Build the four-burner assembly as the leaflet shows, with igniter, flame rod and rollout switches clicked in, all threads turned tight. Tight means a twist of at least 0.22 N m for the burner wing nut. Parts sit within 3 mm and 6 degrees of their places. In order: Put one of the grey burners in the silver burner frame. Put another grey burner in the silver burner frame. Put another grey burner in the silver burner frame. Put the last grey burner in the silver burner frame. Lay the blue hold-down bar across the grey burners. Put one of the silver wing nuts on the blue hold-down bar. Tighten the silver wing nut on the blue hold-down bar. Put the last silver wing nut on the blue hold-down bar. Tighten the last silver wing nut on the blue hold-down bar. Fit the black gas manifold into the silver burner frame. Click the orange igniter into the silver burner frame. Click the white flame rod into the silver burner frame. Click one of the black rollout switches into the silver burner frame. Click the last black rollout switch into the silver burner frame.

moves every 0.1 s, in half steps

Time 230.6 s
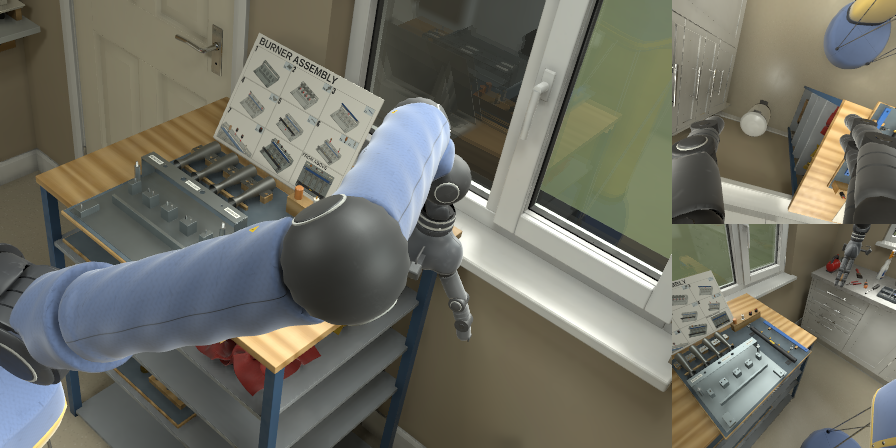C538 R561733495500600499410500543152t500408677i515590678m485590678e517622396

R497496499
B500504497
B502513491
B503526481
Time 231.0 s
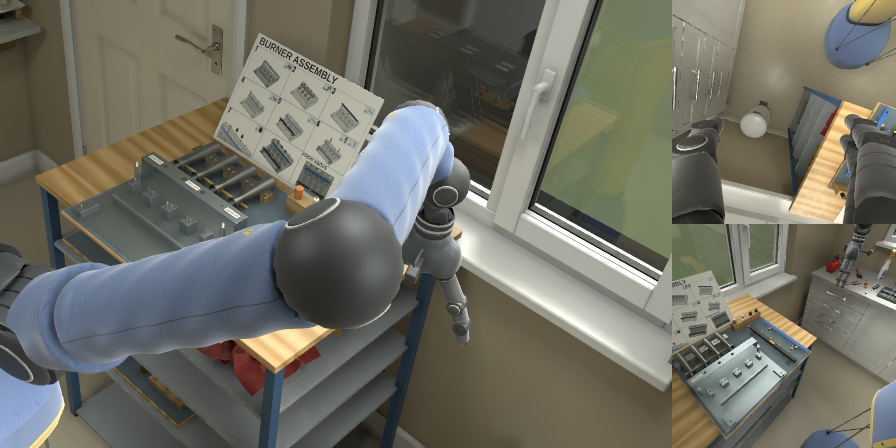C538 R560734493499600500410500544152t500408677i515590678m485590678e514622395

B505539472
B507550466
B508557460
B508561457
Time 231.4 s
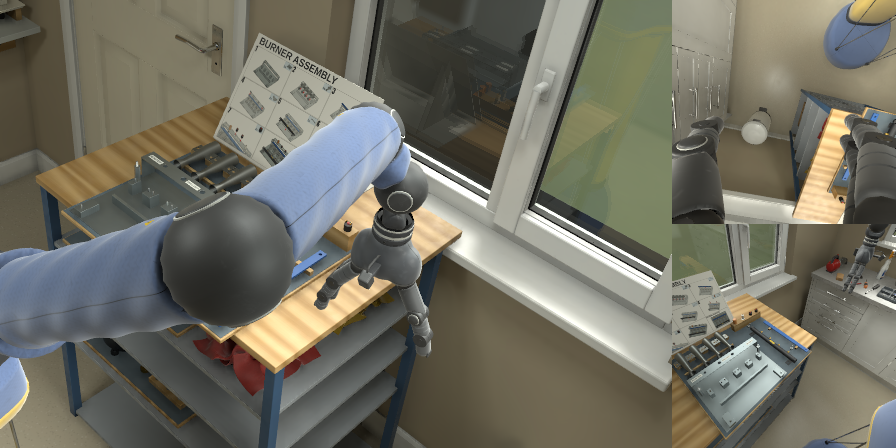C538 R542733485500600499416500554152t500408677i515590678m485590678e490622392

B509563456
B509561457
B508556460
B507548466
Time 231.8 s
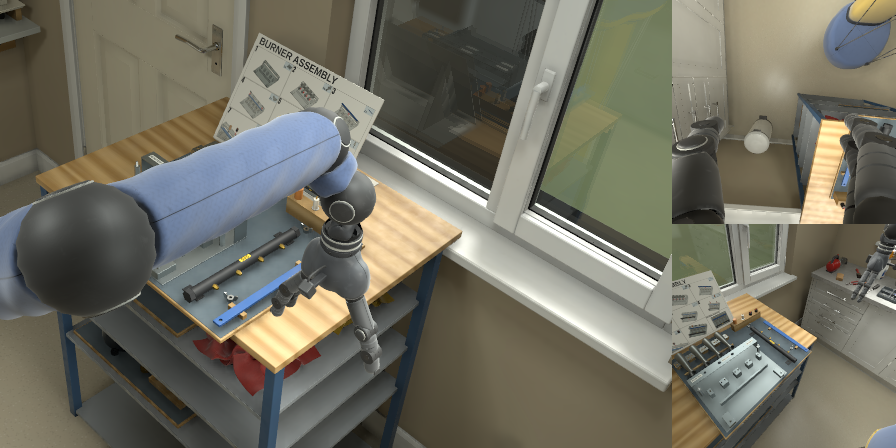C538 R524733477500600500423500564152t500408677i515590678m485590678e460622392

B505537474
B503524483
B501511492
hold
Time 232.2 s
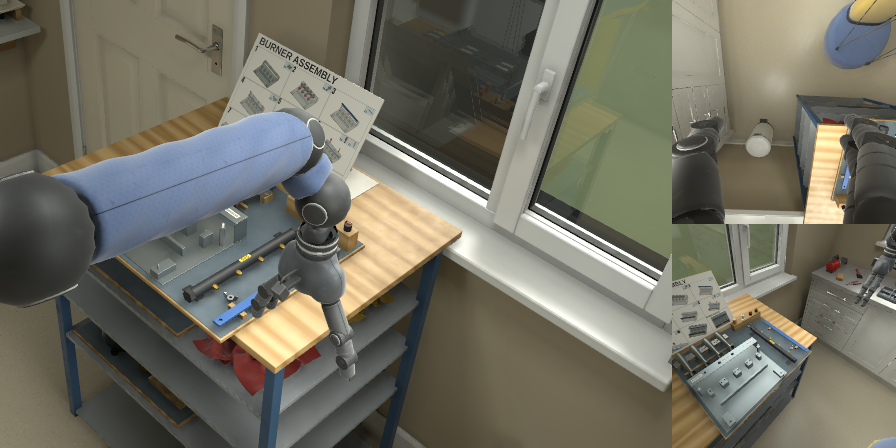C538 R517733475500600500426500567152t500408677i515590678m485590678e447623392

hold
hold
hold
hold
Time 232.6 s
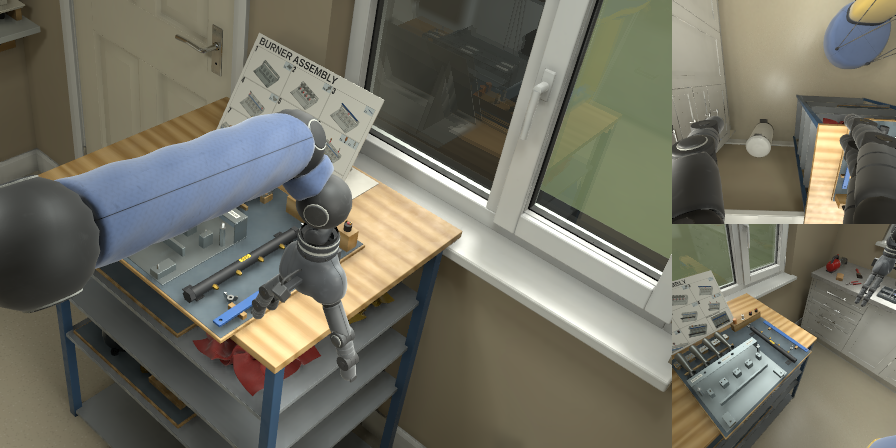C538 R517733475500600500426500567152t500408677i515590678m485590678e447622393

hold
hold
hold
hold
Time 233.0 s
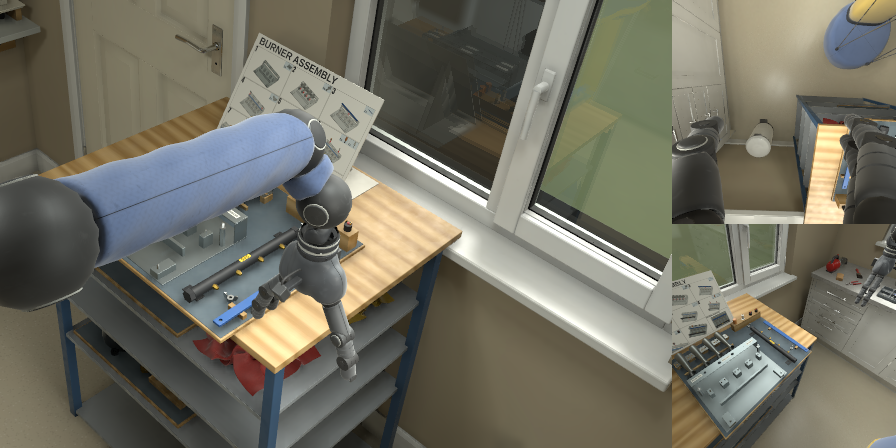C538 R517733475499600500426500567152t500408677i515590678m485590678e447622393

hold
R488502521t500507500i500493500m500493500
R479510547t500512500i500488500m500488500
R469520576499500503500t500511500i500489500m500489500
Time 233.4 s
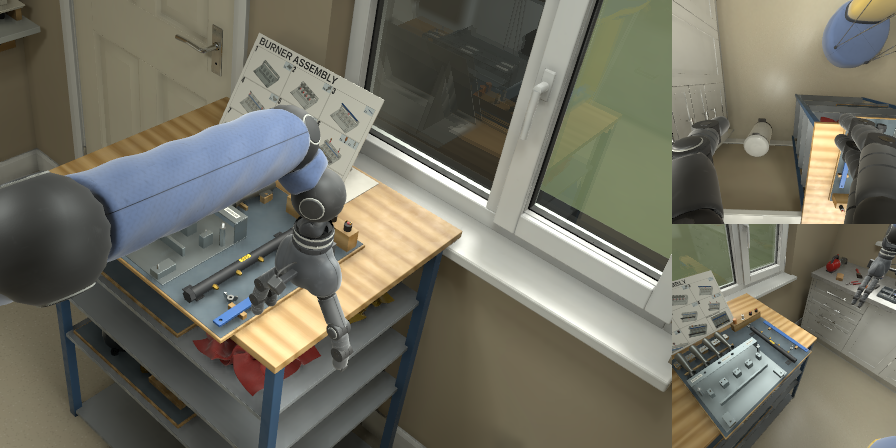C538 R515735481499600499426500567141t500417677i515581679m485581679e449622395

R460524598497498504500t500509499i500490499m500490499
R454528613t500507499i500490499m500490499
R450530619499498503500t500506500i500489500m500489500
R448530620t500506500i500488500m500488500
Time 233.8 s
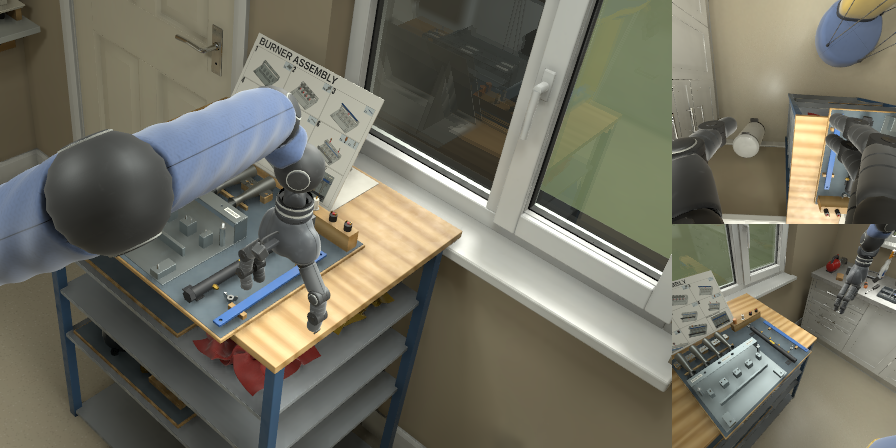C538 R507741502498600497425500566121t500426677i515570678m485570678e460620410

R449532622502500504500t500507500i500488500m500488500e548492597
R449532622502498504500t500508500i500488500m500488500e545492603
R450530624502498504500t500508500i500488500m500488500
R451530621502498504500t500508500i500488500m500488500
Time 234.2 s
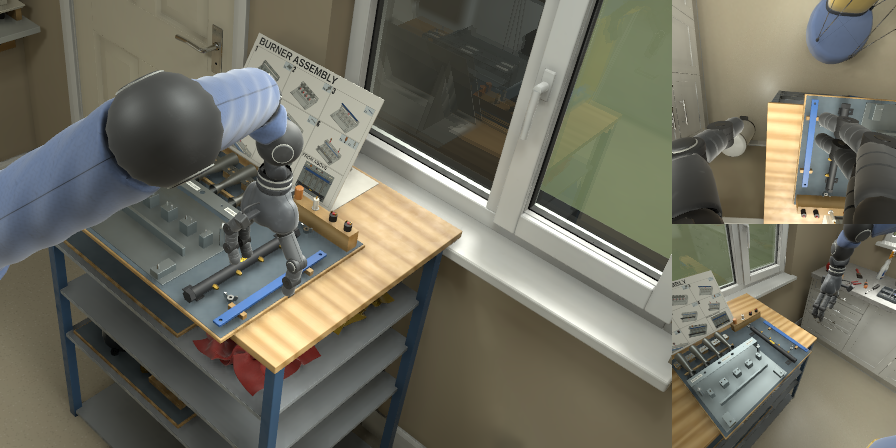C538 R496749531496600495425500566095t500436677i515553678m485553678e470617434

R451530621502500504500t500509500i500488500m500488500
R449530622502500504500t500510500i500488500m500488500
R451530621502498504500t500510500i500488500m500488500
R451530621502498504500t500509500i500488500m500488500
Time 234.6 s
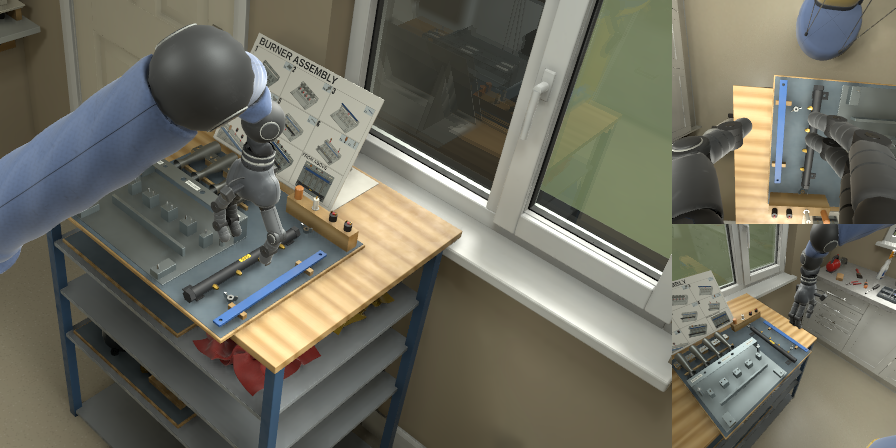C538 R488756554494600494424499565072t500446677i515541678m485541678e475616461

R451530621502500504500t500511500i500488500m500488500
R454528613502500504500t500512500i500495500m500495500e532540600
R456526605502498504500t500512500i500495500m500495500e553570583
R462524593502498504500t500512500i500496500m500496500e560588571
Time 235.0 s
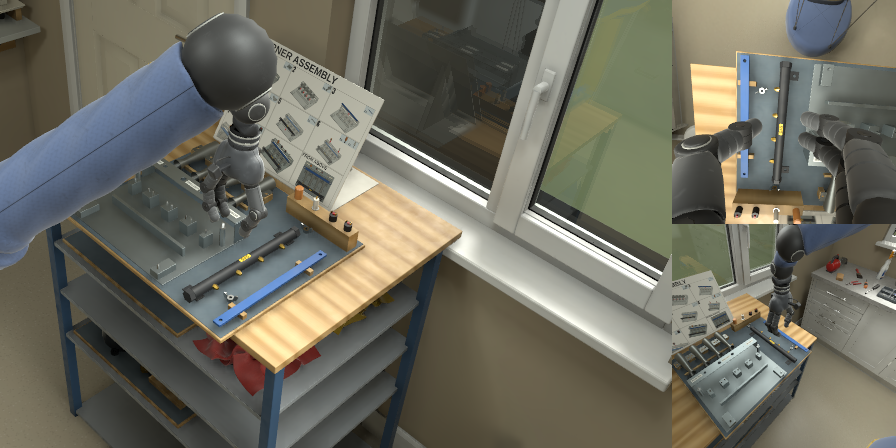C538 R478763581491599493423497564047t500461677i515530678m485530678e481623485

R466522584502500504500i500499500m500499500e556592563
R467518577501500502500t500511497i500490498m500490498e553594561
R469516572501500502500t500505500i500499500m500499500e549596558
R474514560t500511497i500491498m500491498e543592550
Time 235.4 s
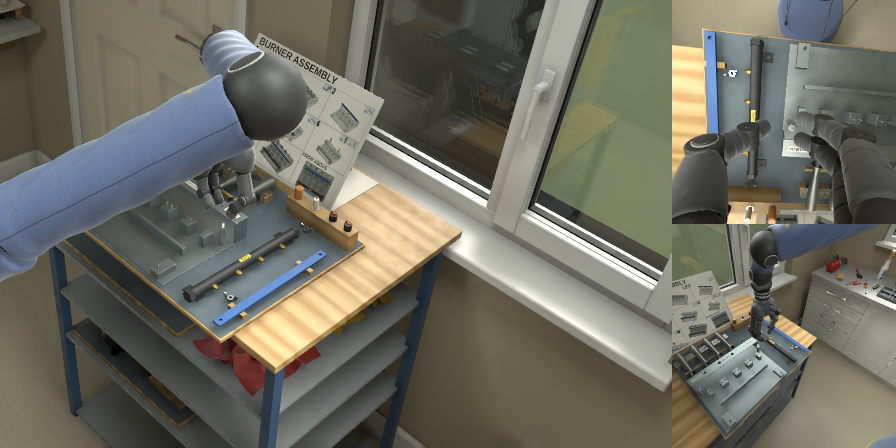C538 R472767597489599493423496564031t500472676i515525677m485525677e492642498

R477514552501500502500t500500501i500503501m500503501e539594543
R477512547e538604544
R480512544e534604541
R486506530e522574529
